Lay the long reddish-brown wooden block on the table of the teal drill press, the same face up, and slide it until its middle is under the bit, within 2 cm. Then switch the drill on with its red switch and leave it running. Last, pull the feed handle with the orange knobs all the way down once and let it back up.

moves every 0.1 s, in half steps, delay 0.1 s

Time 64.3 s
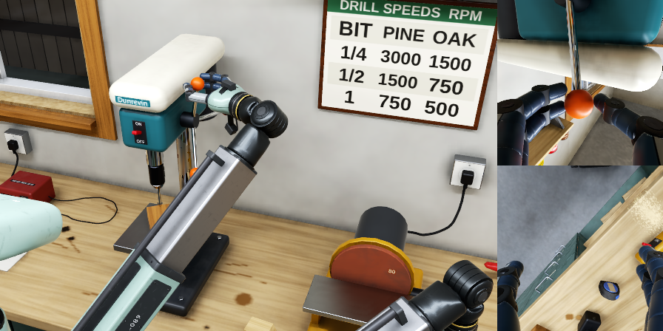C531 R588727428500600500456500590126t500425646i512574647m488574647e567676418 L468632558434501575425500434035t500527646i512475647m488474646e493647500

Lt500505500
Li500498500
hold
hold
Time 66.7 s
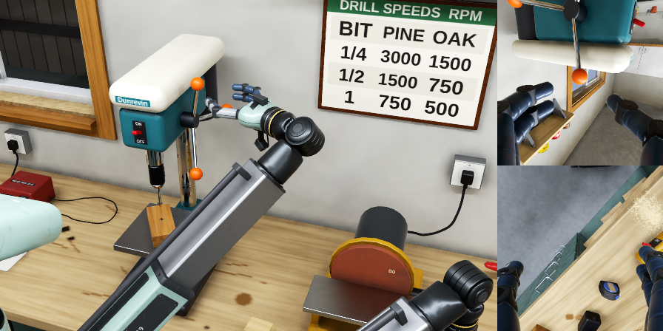C531 R588727428500600500456500590126t500425646i512574647m488574647e567676418 L484632539434501575425500434059t500539646i512462646m488463646e507647484

hold
hold
hold
hold
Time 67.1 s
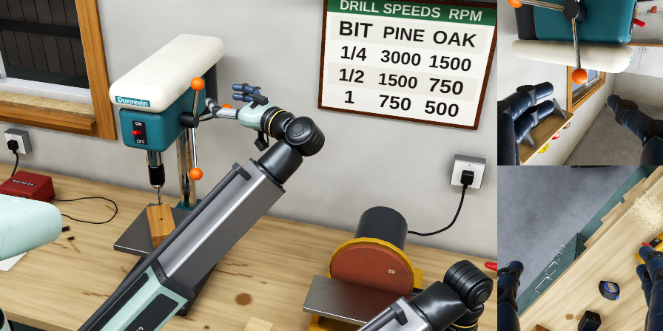C531 R588727428500600500456500590126t500425646i512574647m488574647e567676418 L484632539434501575425500434059t500539646i512462646m488463646e507647484

hold
hold
hold
hold
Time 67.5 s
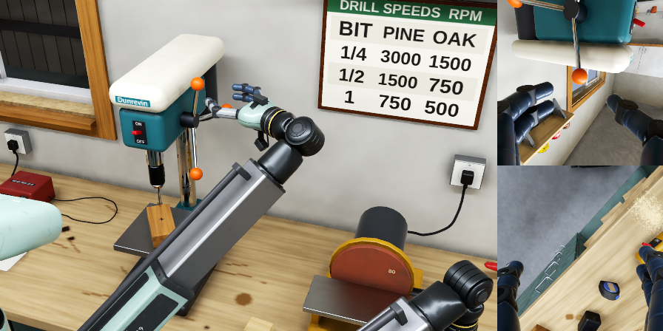C531 R588727428500600500456500590126t500425646i512574647m488574647e567676418 L484632539434501575425500434059t500539646i512462646m488463646e507647484

hold
hold
hold
hold
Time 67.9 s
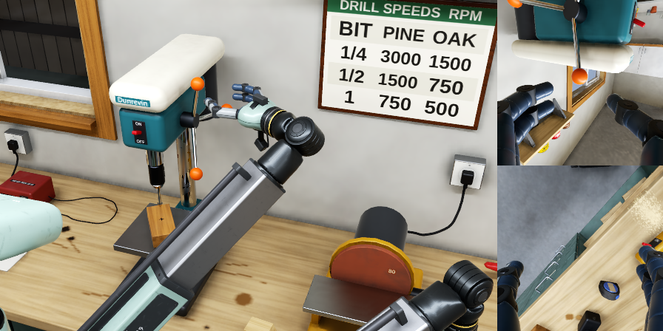C531 R588727428500600500456500590126t500425646i512574647m488574647e567676418 L484632539434501575425500434059t500539646i512462646m488463646e507647484

hold
hold
hold
hold
